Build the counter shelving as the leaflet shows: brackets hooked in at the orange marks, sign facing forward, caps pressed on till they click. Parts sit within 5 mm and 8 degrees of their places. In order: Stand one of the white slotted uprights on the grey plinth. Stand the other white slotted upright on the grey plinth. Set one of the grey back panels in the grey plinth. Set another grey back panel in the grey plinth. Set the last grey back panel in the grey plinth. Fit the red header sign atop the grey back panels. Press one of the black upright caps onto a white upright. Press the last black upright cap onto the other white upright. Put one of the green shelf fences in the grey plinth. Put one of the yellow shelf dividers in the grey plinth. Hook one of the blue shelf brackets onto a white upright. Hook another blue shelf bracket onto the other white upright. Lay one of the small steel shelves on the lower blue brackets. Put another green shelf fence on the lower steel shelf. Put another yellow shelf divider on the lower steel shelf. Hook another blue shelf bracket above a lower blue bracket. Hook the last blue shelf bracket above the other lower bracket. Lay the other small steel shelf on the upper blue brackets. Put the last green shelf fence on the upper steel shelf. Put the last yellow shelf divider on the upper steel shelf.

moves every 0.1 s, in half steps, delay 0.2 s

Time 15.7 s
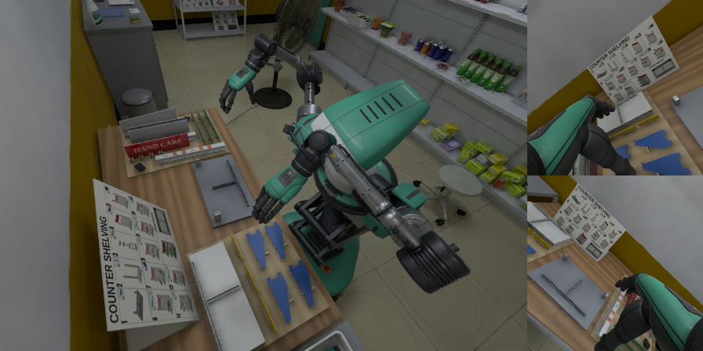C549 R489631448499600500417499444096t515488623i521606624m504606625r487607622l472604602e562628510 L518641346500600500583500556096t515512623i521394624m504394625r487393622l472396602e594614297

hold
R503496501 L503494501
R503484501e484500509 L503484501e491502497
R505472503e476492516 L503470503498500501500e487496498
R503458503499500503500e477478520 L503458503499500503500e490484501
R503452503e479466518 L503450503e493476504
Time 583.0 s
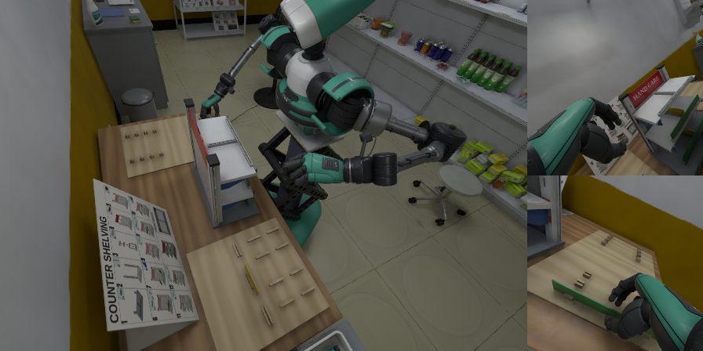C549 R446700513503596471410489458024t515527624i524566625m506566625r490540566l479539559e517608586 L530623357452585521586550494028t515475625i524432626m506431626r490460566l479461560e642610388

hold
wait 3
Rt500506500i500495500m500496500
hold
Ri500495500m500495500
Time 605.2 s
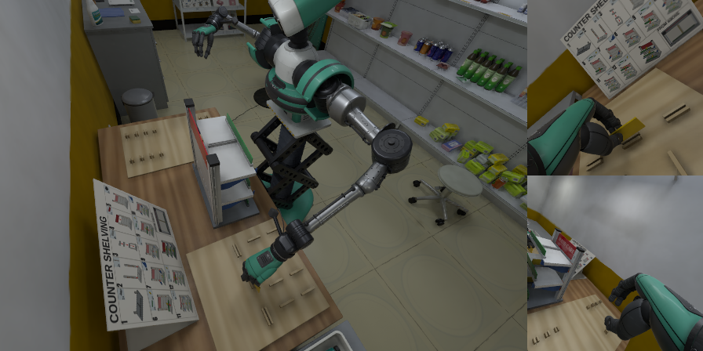C549 R442624534487585449452450428025t515527624i524566626m506567625r490540566l478539560e527633600 L508692316492600495588509546000t515459624i523446625m506447625r491459557l479460552e594606368

L498370501502502499500e529484518
L501370502r500498499e527488518
L501370502e519494513
L499372504
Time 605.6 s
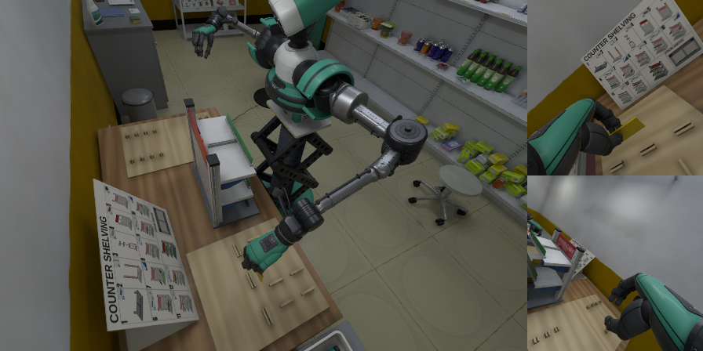C549 R442624534487585449452450428025t515527624i524566626m506567625r490540566l478539560e527633600 L508667316492600495589509546000t515459624i523446625m506447625r490458556l478459551e601600372

L495368510501504502500
L492372522500510500500
L489376531500516500500
L483380544500522500500
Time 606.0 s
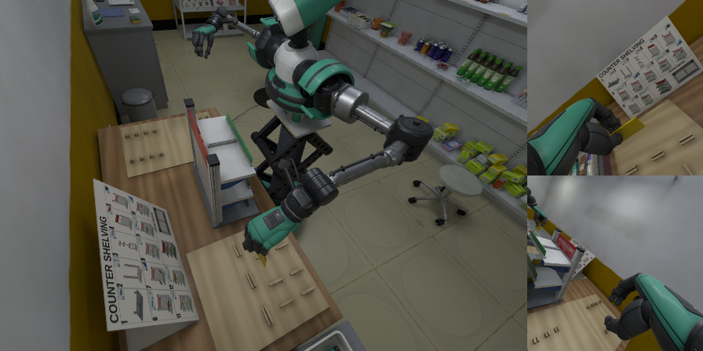C549 R442624534487585449452450428025t515527624i524566626m506567625r490540566l478539560e527633600 L507640317492600495589510544000t515459624i523446625m506447625r490457556l478459551e604599374

L480384555500528500500
L477388565500532500500
L475404576498538501500
L467424591498546501500
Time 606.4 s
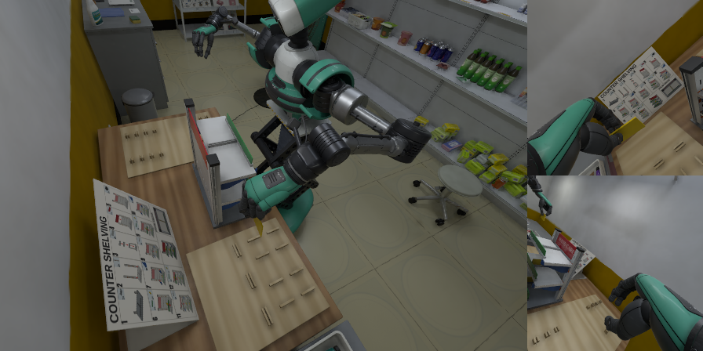C549 R442624534487585449452450428025t515527624i524566626m506567625r490540566l478539560e527633600 L504616327491600496595510529000t515459624i523446625m506447625r490457556l478459551e602599373

L462452608498554501500
L459478617498558501500
L456494622498560501500
L455500623499562503500
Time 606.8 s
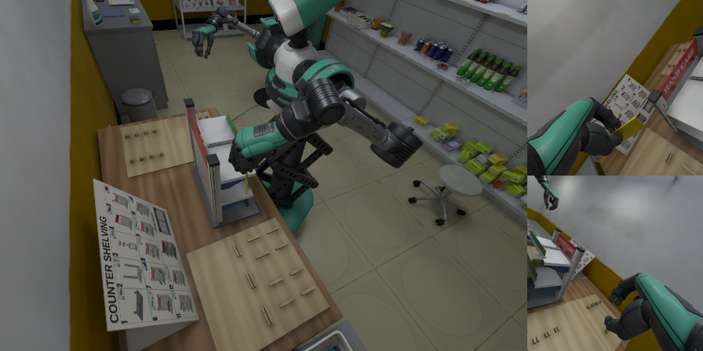C549 R442624534487585449452450428025t515527624i524566626m506567625r490540566l478539560e528633600 L498602346489599497599510497000t515459624i523446625m506447625r490457556l478459551e595600369

L455502625499562503500
L457502624498562501500
L457504624498560501500
L455508623498560501500e418506481
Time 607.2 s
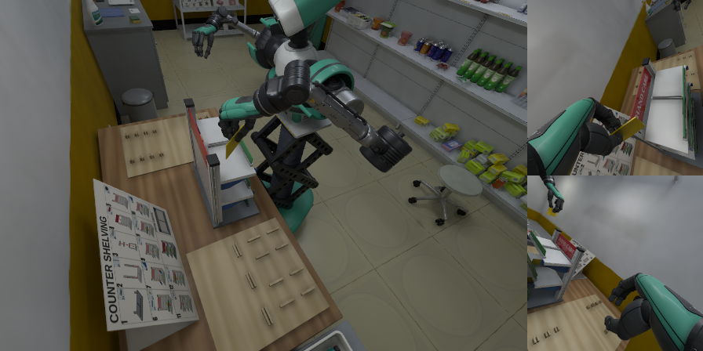C549 R442624534487585449452450428025t515527624i524566626m506567625r490540566l478539560e527633600 L489602371488599500589511456000t515459624i523446625m506447625r490457556l478459551e587601365

L456518620498560501500e415506486
L459528617499558503500e417508492
L463550605499552503500
L470574588499542503500
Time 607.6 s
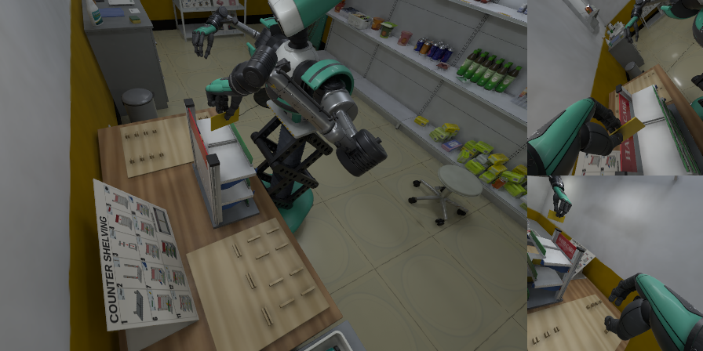C549 R442624534487585449452450428025t515527624i524566626m506567625r490540566l478539560e527633600 L481605396488599502563509423000t515459624i523446625m506447625r490457556l478459551e570603362

L480594559500530500500
L491600528t501484494i499507497
L497590505
L501568497
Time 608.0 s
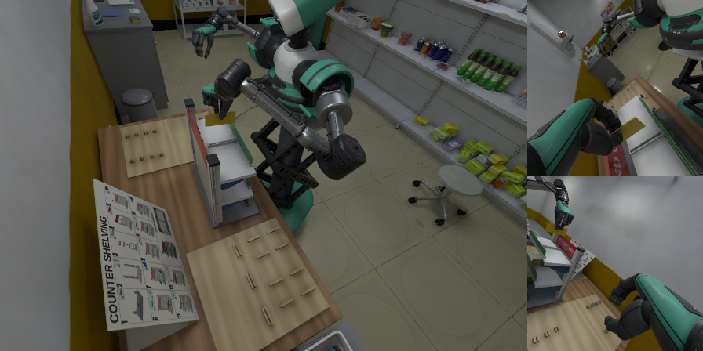C549 R442624534487585449452450428025t515527624i524566626m506567625r490540566l478539560e527633600 L475620412489599505539509409000t515459624i523446625m506447625r490457556l478459551e559608361

L501542497
L500518500
hold
hold
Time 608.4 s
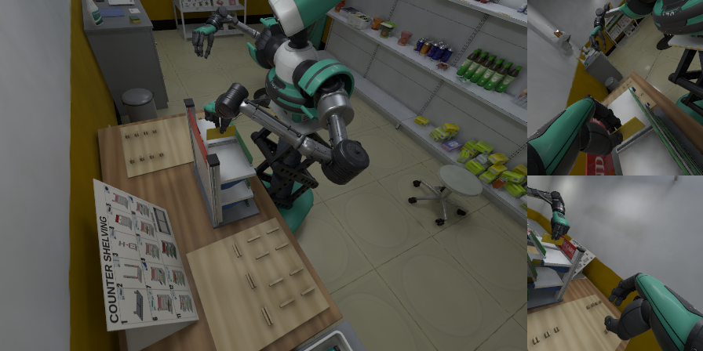C549 R442623534487585449452450428025t515527624i524566626m506567625r490540566l478539560e527633600 L476633412489599505539510409000t515459624i523446625m506447625r490457556l478459551e563612362

hold
L503506501499504503500
L505510503497506503500
L505510503
L503502501498502501500
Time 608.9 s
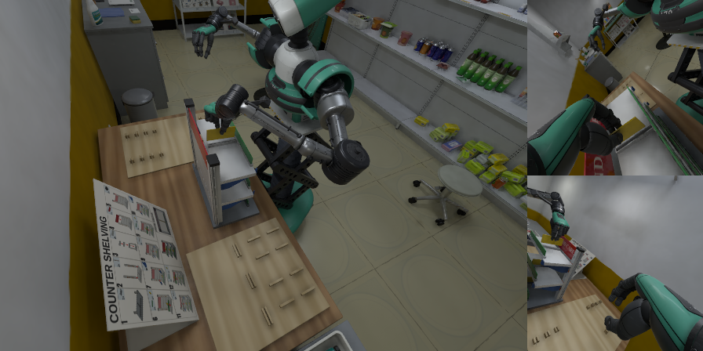C549 R442624534487585449452450428025t515527624i524566626m506567625r490540566l478539560e527633600 L476634412488599505538509408000t515459624i523446625m506447625r490457556l478459551e563612362

hold
hold
L500508500
L501514502
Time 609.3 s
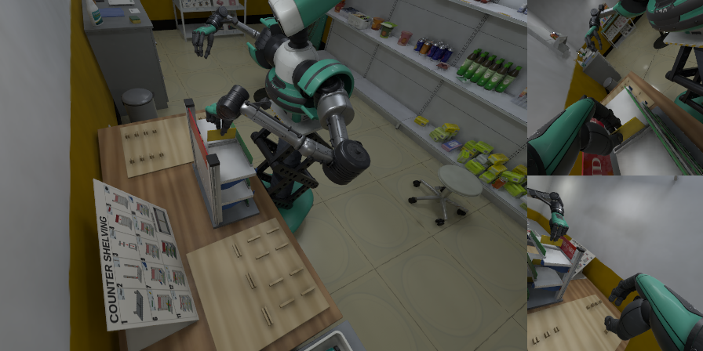C549 R442624534487585449452450428025t515527624i524566626m506567625r490540566l478539560e527633600 L476634412487599504537508407000t515459624i523446625m506447625r490457556l478459551e564612362

L503516501
L503510501
L504506501501500497500
L505504503503500495500
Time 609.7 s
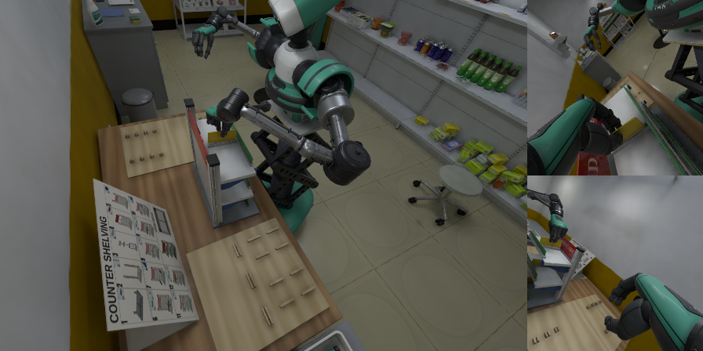C549 R442624534487585449452450428025t515527624i524566626m506567625r490540566l478539560e527633600 L476637413487599504536508407000t515459624i523446625m506447625r490457556l478459551e564613362

L500506500503500491500
L496508499504500488500
L493512498506500492500e487500500
L494514496
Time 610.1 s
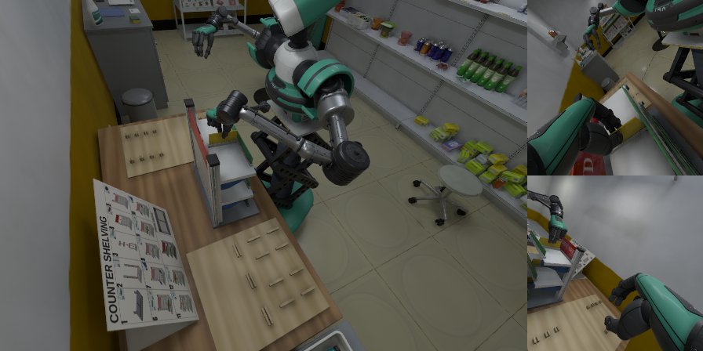C549 R442623534487585449452450428025t515527624i524566626m506567625r490540566l478539560e527633600 L477638413492599506537508407000t515459624i523446625m506447625r490457556l478459551e564613362

L499510496502500499500
hold
hold
hold
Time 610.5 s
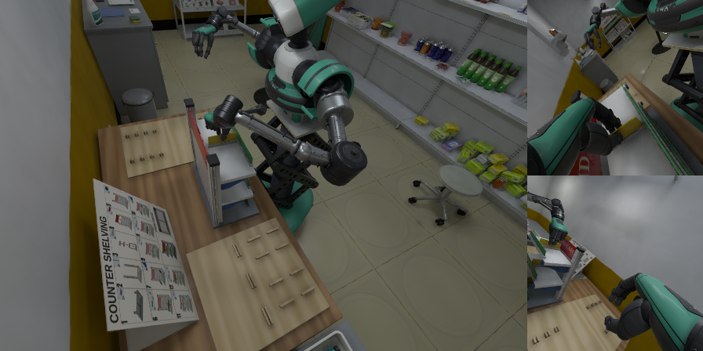C549 R442623534487585449452450428025t515527624i524566626m506567625r490540566l478539560e527633600 L476640412495600508537510408000t515459624i523446625m506447625r490457556l478459551e562614362

Lt500488496i499505498m499506497
L500502500t500496499i500502500m500502499
Lt500501500i500499500m500499500
Lt500501500i500499500m500499500
Lt500502500i500498500m500498500
Lt500502500i500497500m500498500
Lt500506500i500495500m500494500r500501501l500501501
Lt500510500i500490500m500489500r500501502l500501504
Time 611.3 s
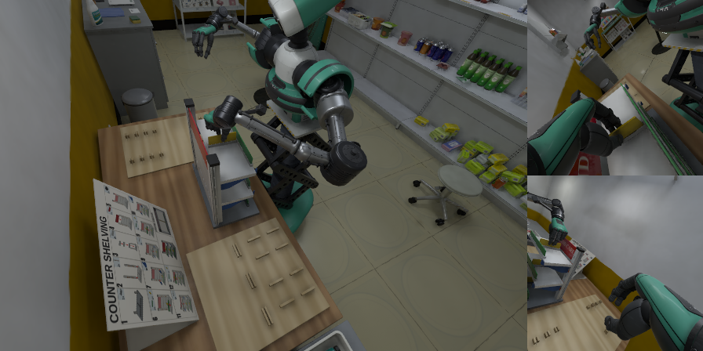C549 R442624534487585449452450428025t515527624i524566626m506567625r490540566l478539560e527633600 L476640412495600508537510408003t515462624i524444626m506444626r490457556l478459551e562614362

Li500492500m500491500r500502506l500501503
Lr500501504l501501506
Lr500501507l501501504
Ll501501504
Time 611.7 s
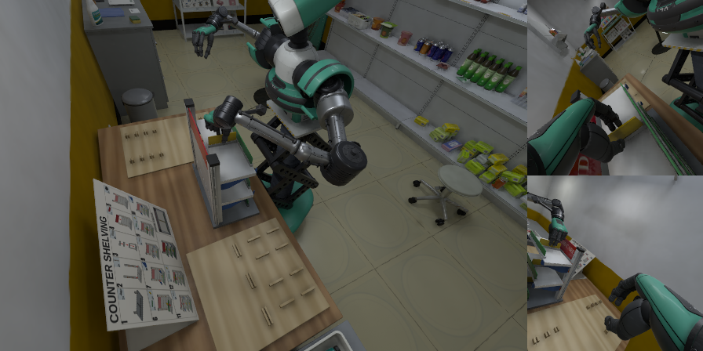C549 R442624534487585449452450428025t515527624i524566626m506567625r490540566l478539560e527633600 L476640412495600508537510408022t515471624i524435625m506434626r490459560l478460554e562614362

Lr500501503l500500502
Lr500500501
Lr500500501
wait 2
L500478500
L501458497500498500500
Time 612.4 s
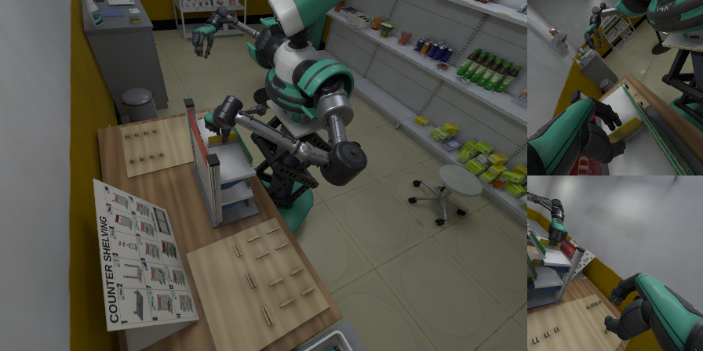C549 R442624534487585449452450428025t515527624i524566626m506567625r490540566l478539560e527633600 L476640412495600508537510408023t515472624i524434625m506434626r490460566l479461559e562614362

L515446489504490501500
L532450475508478504500
L555464456513464508500
L572478444519454513500
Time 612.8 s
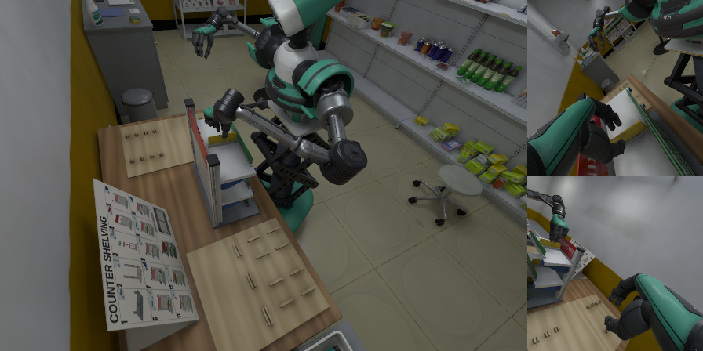C549 R441624534487585449452450428025t515527624i524566626m506567625r490540566l478539560e527633600 L477634412494599509539511409023t515472624i524434625m506434626r490460566l479461559e563612362

L580486437522450514500
L582488437521448512500e667428583
L580490437521448512500
L578488438521448512500
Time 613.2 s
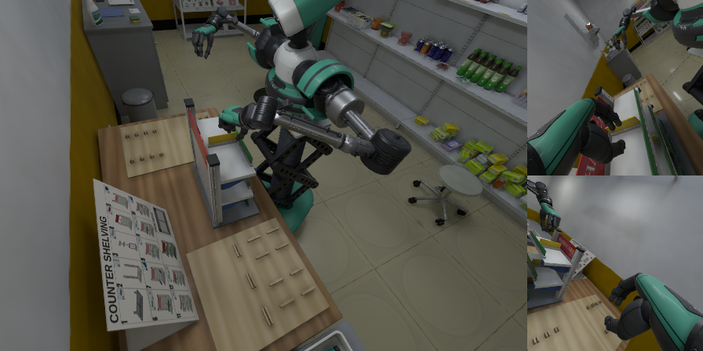C549 R442623534487585449452450428025t515527624i524566626m506567625r490540566l478539560e527633600 L489628401483597517563524426023t515472624i524434625m506434626r490460566l479461559e592602367

L580490435521448512500e607496612
L580490437521448512500e589534607
L573490442521452512500e571552599
L566490451518458509500e552556586
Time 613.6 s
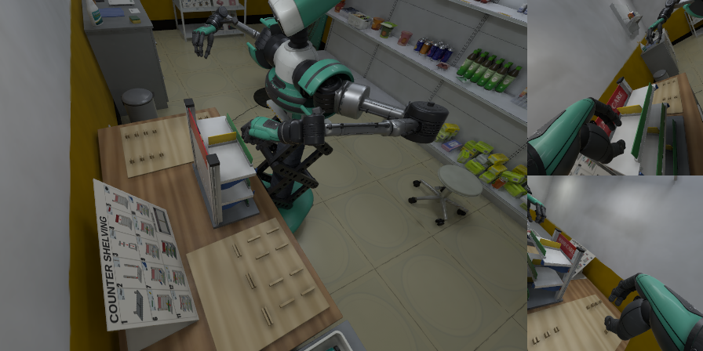C549 R442624534487585449452450428025t515527624i524566626m506567625r490540566l478539560e527633600 L505626389467592521582539458023t515472624i524434625m506434626r490460566l479461559e619594389

L549494463515468506500e531550561
L532496475509478503500e518540540
L515500487
hold
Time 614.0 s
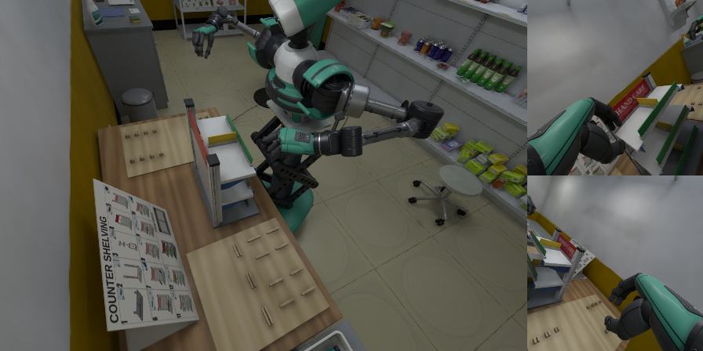C549 R442623534487585449452450428025t515527624i524566626m506567625r490540566l478539560e527633600 L518623379454586521586549489023t515472624i524434625m506434626r490460566l479461559e631605407

R500498500 L500498500500500500500
hold
hold
L500500500
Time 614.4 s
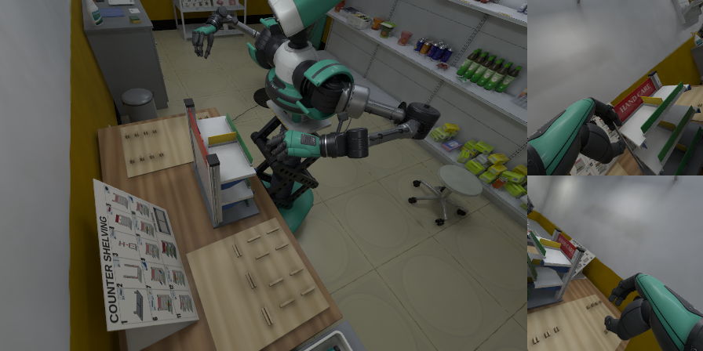C549 R442623534487585449452450428025t515527624i524566626m506567625r490540566l478539560e527633600 L520623377452585520587550494023t515472624i524434625m506434626r490460566l479461559e632607409

hold
hold
hold
hold
